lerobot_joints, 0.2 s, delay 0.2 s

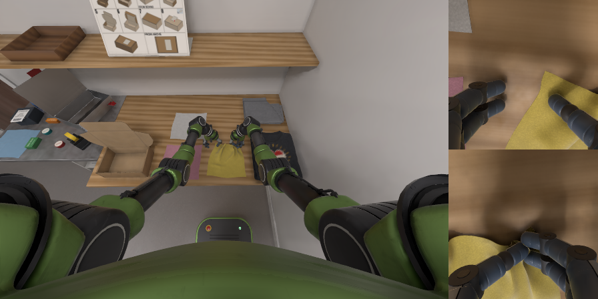R joints -7 33 45 40 -76 87, 636 -85 15, 0 -2 -100, 1 -100 2, 0, tips 0 -3 141, 12 6 144, -12 7 145. L joints -7 32 46 40 -75 88, 638 84 17, 1 2 -100, 1 -100 -2, 47, tips 0 37 145, 12 -28 146, -12 -27 147. Torso joints 707. Base. Head 0 60. Camera 101 0 896, 50 0 -87, 0 -100 0
{"right_j1.pos": -7.2, "right_j2.pos": 32.5, "right_j3.pos": 44.7, "right_j4.pos": 40.0, "right_j5.pos": -75.9, "right_j6.pos": 86.9, "right_grip.pos": 0, "right_thumb_x.pos": 0.0, "right_thumb_y.pos": -3.1, "right_thumb_z.pos": 140.9, "right_index_x.pos": 11.5, "right_index_y.pos": 6.2, "right_index_z.pos": 144.2, "right_middle_x.pos": -11.5, "right_middle_y.pos": 6.8, "right_middle_z.pos": 144.6, "left_j1.pos": -7.3, "left_j2.pos": 32.2, "left_j3.pos": 45.6, "left_j4.pos": 39.9, "left_j5.pos": -75.3, "left_j6.pos": 87.9, "left_grip.pos": 37, "left_thumb_x.pos": 0.0, "left_thumb_y.pos": 36.6, "left_thumb_z.pos": 144.7, "left_index_x.pos": 11.5, "left_index_y.pos": -27.7, "left_index_z.pos": 146.5, "left_middle_x.pos": -11.5, "left_middle_y.pos": -27.3, "left_middle_z.pos": 146.7, "t1.pos": 707.2, "forward.pos": 0.0, "left.pos": 0.0, "turn_left.pos": 0.0, "pan.pos": 0.1, "tilt.pos": 60.1}

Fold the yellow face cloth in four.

{"right_j1.pos": -7.2, "right_j2.pos": 32.8, "right_j3.pos": 44.2, "right_j4.pos": 40.1, "right_j5.pos": -75.7, "right_j6.pos": 86.8, "right_grip.pos": 0, "right_thumb_x.pos": 0.0, "right_thumb_y.pos": 9.3, "right_thumb_z.pos": 134.3, "right_index_x.pos": 11.5, "right_index_y.pos": -6.4, "right_index_z.pos": 138.1, "right_middle_x.pos": -11.5, "right_middle_y.pos": -6.0, "right_middle_z.pos": 138.1, "left_j1.pos": -7.3, "left_j2.pos": 32.5, "left_j3.pos": 44.8, "left_j4.pos": 39.0, "left_j5.pos": -75.3, "left_j6.pos": 88.1, "left_grip.pos": 41, "left_thumb_x.pos": 0.0, "left_thumb_y.pos": 37.5, "left_thumb_z.pos": 146.1, "left_index_x.pos": 11.5, "left_index_y.pos": -31.0, "left_index_z.pos": 146.5, "left_middle_x.pos": -11.5, "left_middle_y.pos": -30.7, "left_middle_z.pos": 146.6, "t1.pos": 706.9, "forward.pos": -0.1, "left.pos": -0.1, "turn_left.pos": 0.0, "pan.pos": -0.1, "tilt.pos": 60.1}
